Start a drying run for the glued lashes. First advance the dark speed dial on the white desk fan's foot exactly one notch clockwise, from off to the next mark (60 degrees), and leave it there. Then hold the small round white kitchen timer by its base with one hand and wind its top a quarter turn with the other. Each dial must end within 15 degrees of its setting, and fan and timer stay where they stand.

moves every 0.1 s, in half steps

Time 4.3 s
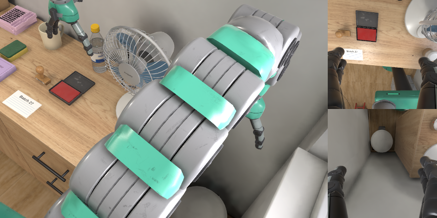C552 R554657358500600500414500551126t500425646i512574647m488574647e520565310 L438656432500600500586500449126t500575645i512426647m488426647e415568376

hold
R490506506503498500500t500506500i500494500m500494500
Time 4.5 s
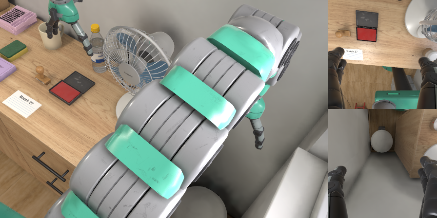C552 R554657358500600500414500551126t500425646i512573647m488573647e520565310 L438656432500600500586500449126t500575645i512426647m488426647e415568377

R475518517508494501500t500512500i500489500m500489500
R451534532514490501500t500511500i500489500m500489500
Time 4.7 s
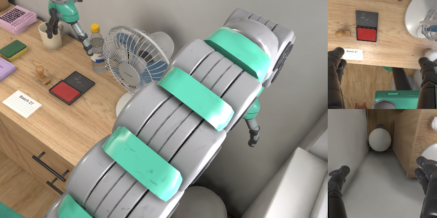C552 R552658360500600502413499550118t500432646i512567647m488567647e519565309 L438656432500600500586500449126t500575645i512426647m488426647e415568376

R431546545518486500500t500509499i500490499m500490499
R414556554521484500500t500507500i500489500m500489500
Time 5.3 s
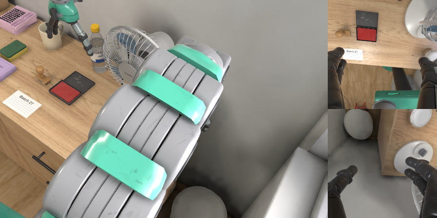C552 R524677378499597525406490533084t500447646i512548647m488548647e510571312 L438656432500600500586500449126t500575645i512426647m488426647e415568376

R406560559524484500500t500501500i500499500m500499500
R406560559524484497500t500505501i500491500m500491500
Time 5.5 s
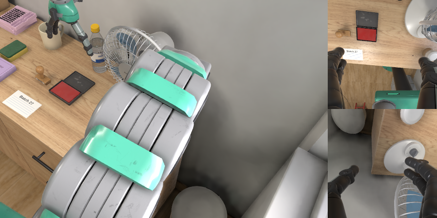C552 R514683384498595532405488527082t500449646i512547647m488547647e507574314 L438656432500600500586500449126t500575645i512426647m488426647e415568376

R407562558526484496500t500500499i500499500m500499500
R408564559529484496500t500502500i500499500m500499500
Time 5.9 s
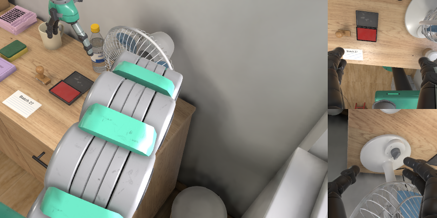C552 R496696397497588548402489515076t500451646i512545647m488545647e499583324 L438656432500600500586500449126t500575645i512426647m488426647e415568376

R436558551529484493500i500501500m500501500
R455550540522488494500
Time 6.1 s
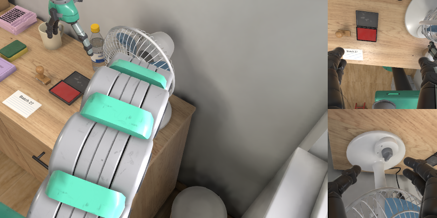C552 R490702402496583555401490508075t500453646i512545647m488545647e496588329 L438656432500600500586500449126t500575645i512426647m488426647e415568376

R474536531
R487520519
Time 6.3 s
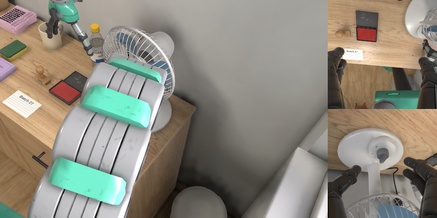C552 R488705405496582557401490507075t500453646i512545647m488545647e494592333 L438656432500600500586500449126t500575645i512426647m488426647e415568376

R495510507
R499504501501500501500
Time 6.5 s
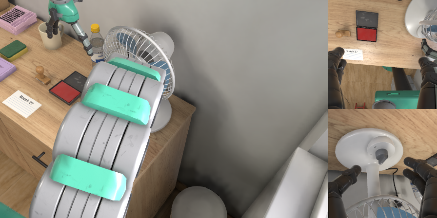C552 R488706405496582557401490507075t500453646i512545647m488545647e494593335 L438656432500600500586500449126t500575645i512426647m488426647e415568376

hold
R501500501
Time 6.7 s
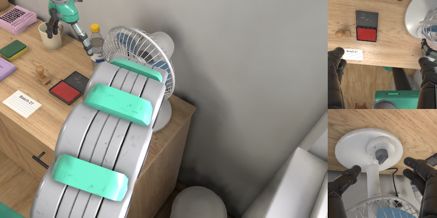C552 R488706405496582558401490507075t500453646i512545647m488545647e495593335 L438656432500600500586500449126t500575645i512426647m488426647e415568376

R501504504t500505500i500494500m500494500
R499512508t500511500i500489500m500489500
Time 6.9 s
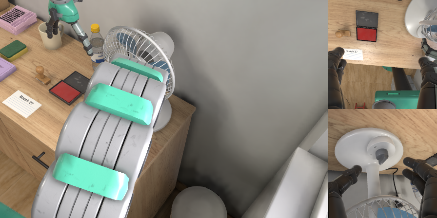C552 R488706405496582558401490507073t500454646i512544647m488544647e495594335 L438656432500600500586500449126t500575645i512426647m488426647e415568376

R498522515t500511500i500488500m500488500
R497530521t500511500i500488500m500488500
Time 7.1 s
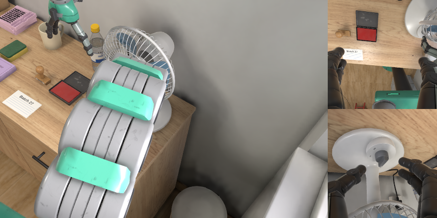C552 R488708407495582557401490507057t500462646i512536647m488536647e495595337 L438656432500600500586500449126t500575645i512426647m488426647e415568376

R497532524t500512500i500488500m500488500
R497530521t500512500i500488500m500488500
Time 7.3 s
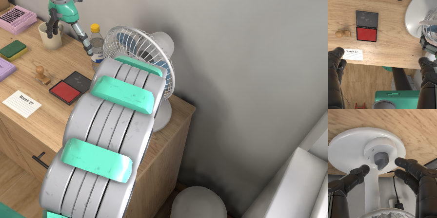C552 R487712410495582558401490507040t500470646i512528647m488528647e495598341 L438656432500600500586500449126t500575645i512426647m488426647e415568376

R498524515t500513500i500487500m500487500
R498518510500502500500t500512500i500488500m500488500
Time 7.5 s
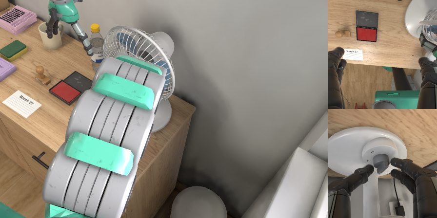C552 R487714411496582558401490507025t500478646i512520647m488520647e495600343 L438656432500600500586500449126t500575645i512426647m488426647e415568376

R500510506t500505499i500496499m500496499
Rt500509496i500494497m500495497
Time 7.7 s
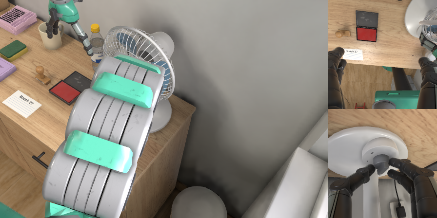C552 R487715412496582558401490508022t500479646i512520647m488517646e494601344 L438656432500600500586500449126t500575645i512426647m488426647e415568376

Rt500515493i500489495m500492496
hold
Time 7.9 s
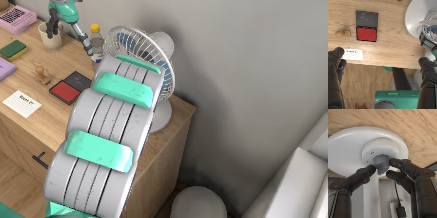C552 R487715412496582558401490508018t500480645i512519646m488512644e494601344 L438656432500600500586500449126t500575645i512426647m488426647e415568376

R497502500500506500500t500515494i500488496m500494498
R497502500500516500500t500514495
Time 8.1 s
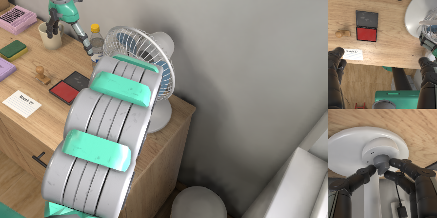C552 R487715412498581558401490511017t500480645i512520646m488509643e493601345 L438656432500600500586500449126t500575645i512426647m488426647e415568376

R496502498500526500500i500487496
R494502500500534500500
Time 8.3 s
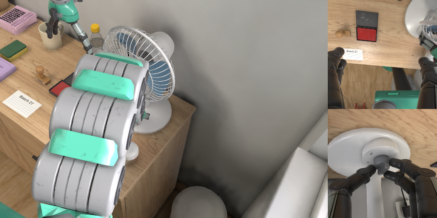C552 R487715412502581558402489517017t500480645i512519646m488509643e487601345 L438656432500600500586500449126t500575645i512426647m488426647e415568376

R494502500500540500500
R493502501499542499500
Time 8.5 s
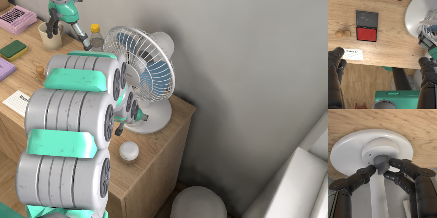C552 R487715412511581557407489534017t500480645i512519646m488509643e477601346 L438656432500600500586500449126t500575645i512426647m488426647e415568376

R496502501499542499500
R496502501499542499500
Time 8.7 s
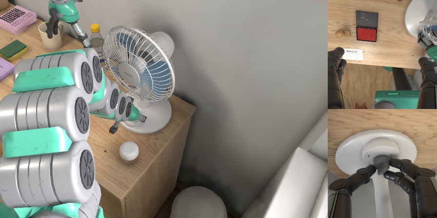C552 R487715412518582555411490544017t500480645i512519646m488509643e465601347 L438656432500600500586500449126t500575645i512426647m488426647e415568376

R496502501501542499500
R494502502501542499500
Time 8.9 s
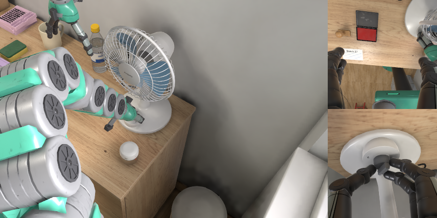C552 R487715412527582551420490559017t500481645i512520646m488509643e454604347 L438656432500600500586500449126t500575645i512426647m488426647e415568376

R496502504500542500500
R494502505500542500500
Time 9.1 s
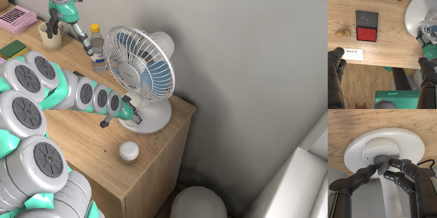C552 R487715412534582546430490570017t500480645i512519646m488509643e443608346 L438656432500600500586500449126t500575645i512426647m488426647e415568376

R494502505500542500500
R494502505501540499500e437560486
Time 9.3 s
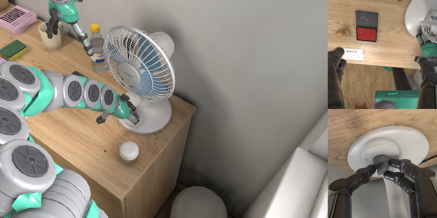C552 R487715412541582540441490580017t500480645i512519646m488509643e434614344 L438656432500600500586500449126t500575645i512426647m488426647e415568376

R496502504501536499500e465546494
R496502504501530501500e483530502
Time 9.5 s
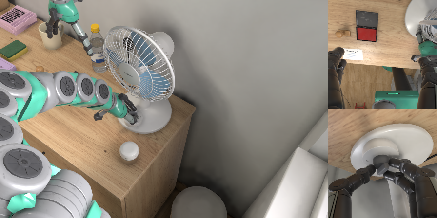C552 R487715412545581536449490585017t500480645i512519646m488509643e430619343 L438656432500600500586500449126t500575645i512426647m488426647e415568376

R497502503501520501500i500489497e496516504
R498502504501510501500e500506506
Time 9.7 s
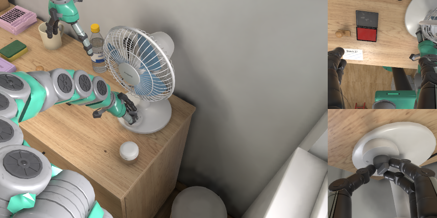C552 R487715412548581532456490589017t500480645i512519646m488509643e429621344 L438656432500600500586500449126t500575645i512426647m488426647e415568376

hold
hold
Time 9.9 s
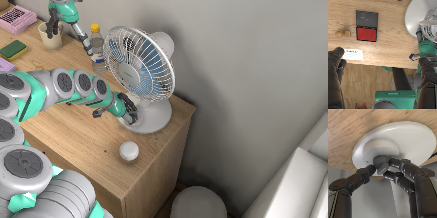C552 R487715412548582532457490590017t500480645i512519646m488509643e429621344 L438656432500600500586500449126t500575645i512426647m488426647e415568376

R499502501500500500500
hold
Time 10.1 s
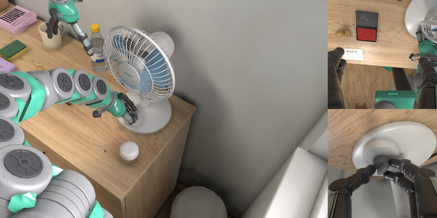C552 R487715412548582532457490590017t500480645i512519646m488509643e429621344 L438656432500600500586500449126t500575645i512426647m488426647e415568376

hold
hold
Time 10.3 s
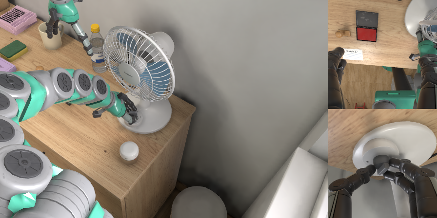C552 R487715412548582532457490590017t500480645i512519646m488509643e429621344 L438656432500600500586500449126t500575645i512426647m488426647e415568376

hold
hold
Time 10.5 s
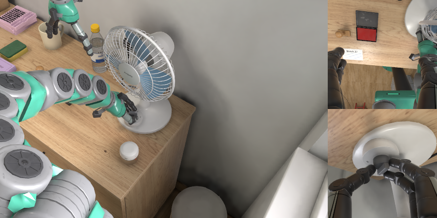C552 R487715412548582532457490590017t500480645i512519646m488509643e429621344 L438656432500600500586500449126t500575645i512426647m488426647e415568376

hold
hold
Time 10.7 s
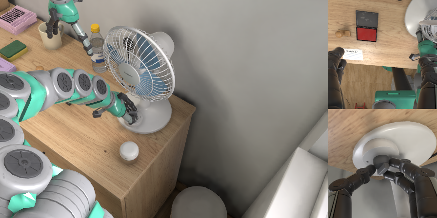C552 R487715412548582532457490590017t500480645i512519646m488509643e429621344 L438656432500600500586500449126t500575645i512426647m488426647e415568376

Rt500512496i500491497 Lt500498500i500502500m500502500
R499500501t500504499i500497499m500499500 Lt500492500i500508500m500508500
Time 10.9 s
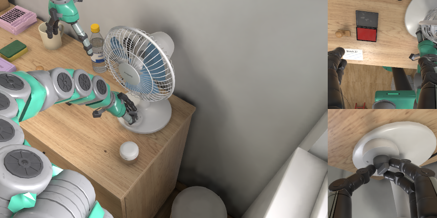C552 R487715412548582532457490590017t500480645i512519646m488509643e429621344 L438656432500600500586500449126t500574646i512428647m488428647e415568376

Rt500499500i500501500m500501500e502492506 Lt500488500i500512500m500512500
R499500501t500499500i500501500 Lt500489500i500511500m500511500
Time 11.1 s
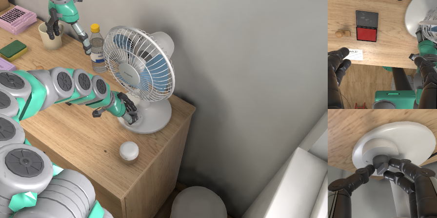C552 R486715412548582532457490590020t500477646i512519646m488509643e429621344 L438656432500600500586500449112t500565646i512436647m488436647e415568376

R499496501t500499500i500502500m500503500 Lt500492500i500511500m500511500
R499490499t500499499i500503500m500503500e504484502 L500500500499502499500t500494500i500511500m500511500
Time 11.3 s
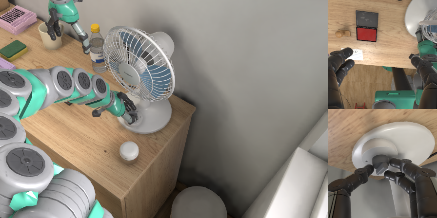C552 R486714412548582532457490590022t500476646i512520646m488510643e430620344 L438656432500600500586500449101t500560646i512443647m488443647e415568376

R491476490t500497499i500506500m500507501e498468491 L500506497498508494500t500495500i500510500m500510500
R482460476t500490499i500510500m500517502 L501514492495518488500t500494500i500504500m500504500
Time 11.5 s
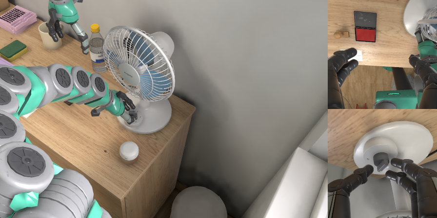C552 R486713411548582532457490590025t500476645i512523646m488513643e430617344 L438656432502600499585498447093t500558646i512448647m488448647e414568377

R473444457503506503500t500485500i500515500m500522503 L502524485491530481500t500493500i500503500m500503500
R471440443504514510500t500483500i500517500m500524502 L504534478487540474500t500501500i500503500m500503500
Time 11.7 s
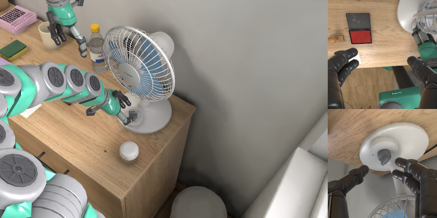C552 R482706406547582533459487590049t500465645i512533647m488529646e428612340 L439660430510599495576489436086t500553646i512450647m488450647e410568379

R478450442507528520500t500482500i500518500m500522501 L507540472488546468500t500490501i500512500m500512500
R489468451510542529500i500514500m500517500 L512544471491546465500t500498500i500501500m500501500
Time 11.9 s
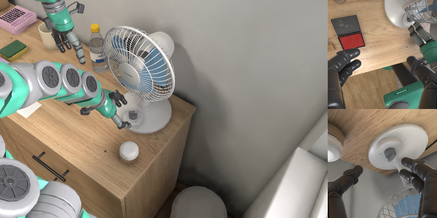C552 R480701400544585530470482594072t500454645i512544647m488542646e427606334 L440664427520597488563478425078t500550647i512455647m488455647e403570382

R495476459512552532500t500493500 L515546466492546464500t500493500i500503500m500503500
R500480460511554533500m500505500 L517550461494546463500t500501499i500495500m500495500
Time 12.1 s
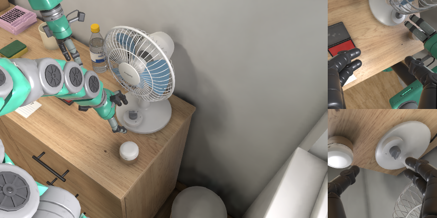C552 R480699396539588527490475596081t500450645i512548647m488548646e429601332 L442669423529594481546469417077t500548646i512455647m488455647e396573386

R503484458509554532500 L518550460498544462500
R503488458507554532500 L520552459501544459500
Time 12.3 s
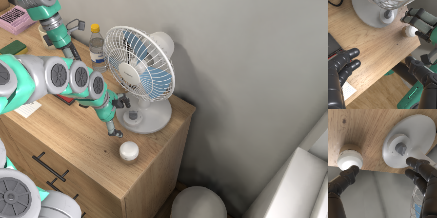C552 R480698391533592523512472595082t500450645i512549647m488549646e433597330 L444674419539589476528464411081t500550646i512452647m488452647e389578389

R505490461505556530500 L523554453503542458500
R508492461504556529500 L527554455504540456500
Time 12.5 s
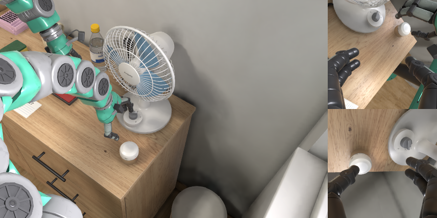C552 R480697387527594519533472590082t500450645i512549647m488549646e436594329 L447679414548583471509462408082t500550646i512451647m488451647e382585392

R511496461500556527500 L528552454506538455500
R512500465498556525500 L529554451507538454500
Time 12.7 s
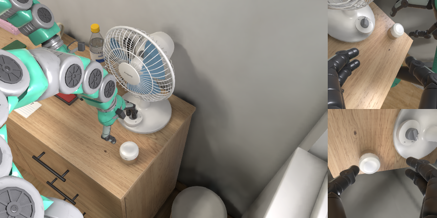C552 R481697383521597515552476582082t500450645i512549647m488549646e440592329 L451685408556575465490464407082t500550646i512451647m488451647e376593396

R513502470498558525500 L531552454511534453500
R515502471497558524500 L534552454513532451500
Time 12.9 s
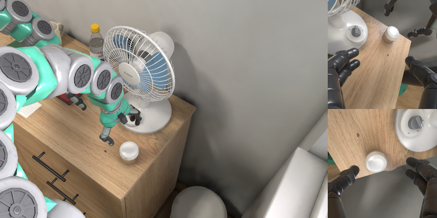C552 R482697379515598510570482569082t500450645i512549647m488549646e443591329 L454690404564567461473471408082t500550646i512451647m488451647e371604399

R517504477496558522500 L536550450513530451500e472600525
R517506483494556521500 L539552450513526451500e490588528
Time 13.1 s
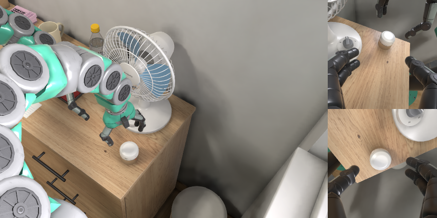C552 R484698377509599506584489553082t500450645i512549647m488549646e447590331 L458695398570557456459481411082t500550646i512451647m488451647e367615401

R516506488492550518500 L544554448512520463500e513570526
R513506494492542515500 L553552442509514474500e533556522
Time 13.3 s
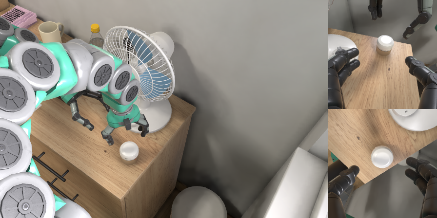C552 R485698376504600502592495538082t500450645i512549647m488549646e451591333 L463700393574549454452491413082t500550646i512451647m488451647e368623404

R510506496494532511500 L560548441e549540516
R507504499497520508500 L555540451502502496500e548530509
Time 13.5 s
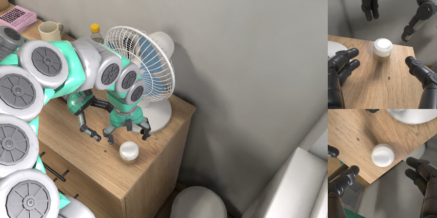C552 R486699376501600501595498530082t500450645i512549647m488549646e454591335 L468704388575547453450493414082t500550646i512451647m488451647e373628406

R504502499498510504500 L545528463
L531516475
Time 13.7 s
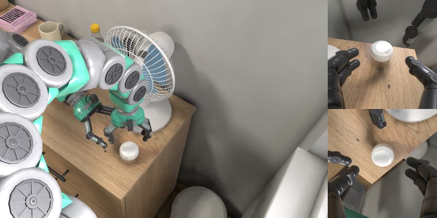C552 R487699375500600500597500526082t500450645i512549647m488549646e455591336 L474707383575546452449494414082t500550646i512451647m488451647e377630406

L518506487
hold
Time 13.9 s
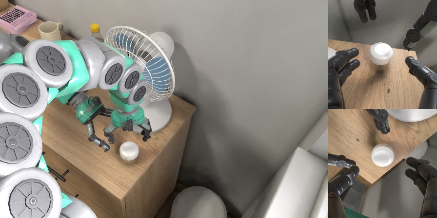C552 R487699375500600500597500526082t500450645i512549647m488549646e455591336 L475708382575547453449493414082t500550646i512451647m488451647e379631406

hold
hold
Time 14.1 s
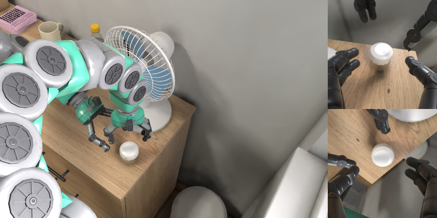C552 R487699375500600500597500526082t500450645i512549647m488549646e455591336 L475708382575547453450494414082t500550646i512451647m488451647e379631406

hold
hold
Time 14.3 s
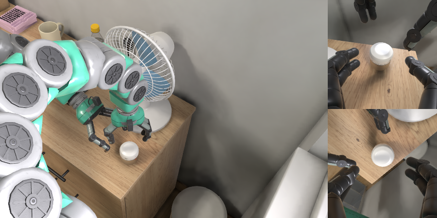C552 R487699375500600500597500526082t500450645i512549647m488549646e455591336 L475708382575547453450494414082t500550646i512451647m488451647e379631406

hold
hold
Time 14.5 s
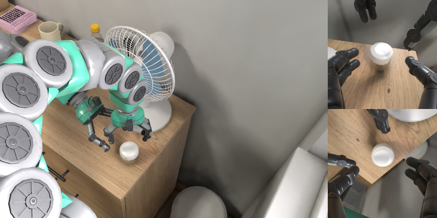C552 R487699375500600500597500526082t500450645i512549647m488549646e455591336 L475708382575547453450494414082t500550646i512451647m488451647e379631406

hold
hold
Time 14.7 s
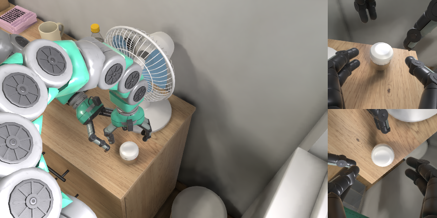C552 R487699375500600500597500526082t500450645i512549647m488549646e455591336 L475708382575547453450494414082t500550646i512451647m488451647e379631406

hold
hold
